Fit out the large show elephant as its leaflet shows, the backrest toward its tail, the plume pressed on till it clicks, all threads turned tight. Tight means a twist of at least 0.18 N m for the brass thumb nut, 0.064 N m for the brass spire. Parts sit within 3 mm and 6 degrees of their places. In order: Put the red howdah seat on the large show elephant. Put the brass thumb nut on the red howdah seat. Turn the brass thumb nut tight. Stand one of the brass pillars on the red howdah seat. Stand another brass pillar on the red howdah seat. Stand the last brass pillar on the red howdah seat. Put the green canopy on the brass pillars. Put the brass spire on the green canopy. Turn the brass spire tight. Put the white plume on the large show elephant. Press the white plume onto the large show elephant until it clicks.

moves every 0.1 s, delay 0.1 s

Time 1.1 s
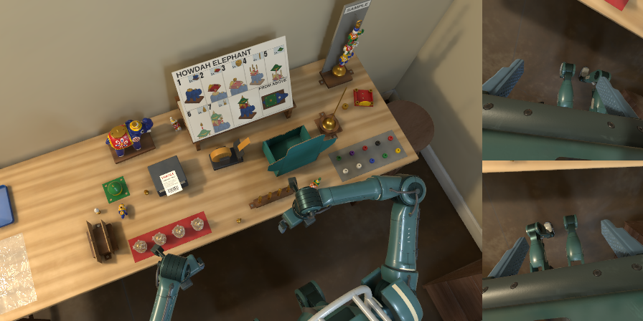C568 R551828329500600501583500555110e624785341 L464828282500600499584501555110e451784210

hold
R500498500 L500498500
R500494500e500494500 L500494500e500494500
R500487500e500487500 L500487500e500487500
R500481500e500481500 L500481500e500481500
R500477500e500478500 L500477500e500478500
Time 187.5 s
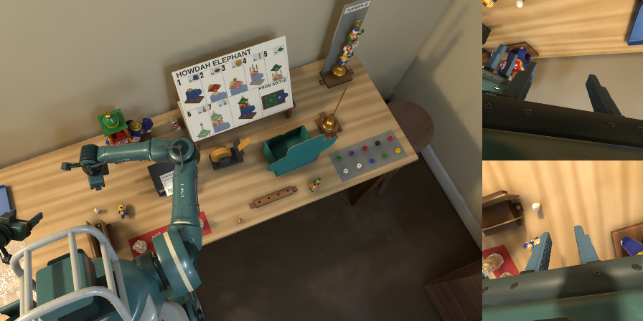C568 R378861366481598493465500593036e463792370 L335833330508578562401500513075e290769238

R491536467498485504500 L486502479494500501500e498521475
R493528473498488503500 L493501490
R496517482499492502500
R499508492
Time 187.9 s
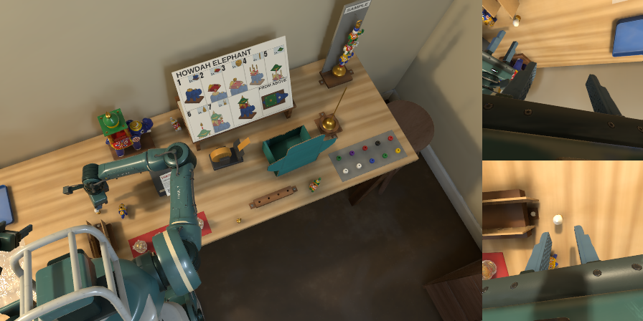C568 R375875353479597486446500584036e459801369 L330833322508582557401500514075e289778226

hold
R500500501500500500500
hold
R499505499
R497515497
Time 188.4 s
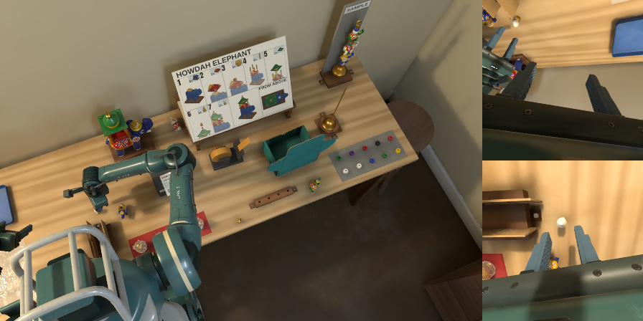C568 R375876352478597485444500583036e459803369 L330833322507582557401500513075e289778226

R495523496
R493527496
R494525496
R495521497
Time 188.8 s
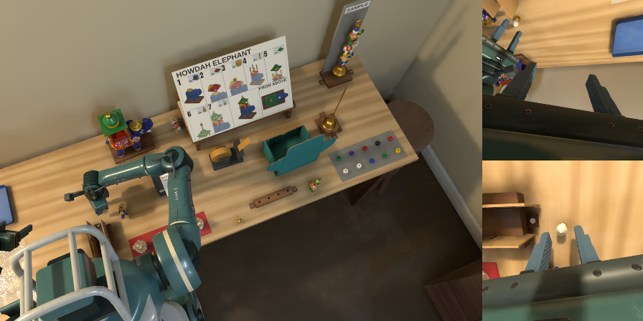C568 R373884350478597485444500583036e455807368 L330833322507582557401500513075e289778226

R497514498500500500473
R499508499
R499503500
hold
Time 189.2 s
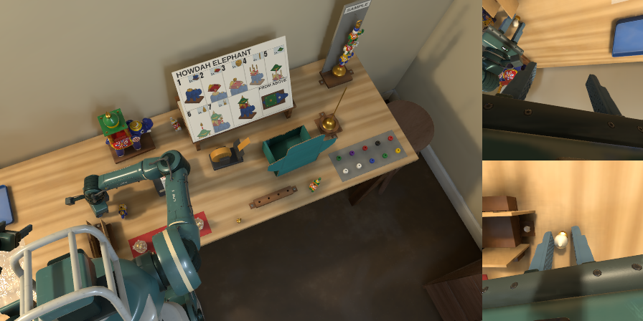C568 R371891349479597485444500583024e453811366 L330833322507582557401500513075e289778226

hold
hold
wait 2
R501487500
R502472501
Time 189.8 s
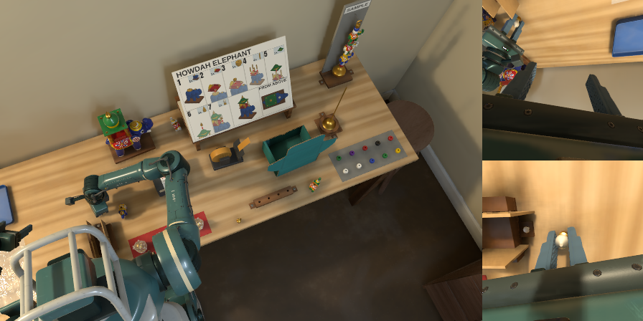C568 R371891349478597485444500583017e453811366 L330833322507582557401500513075e289778226

R506457505
R511452508500501500500
R516450513e521471506
R520451516500501500500e525472504
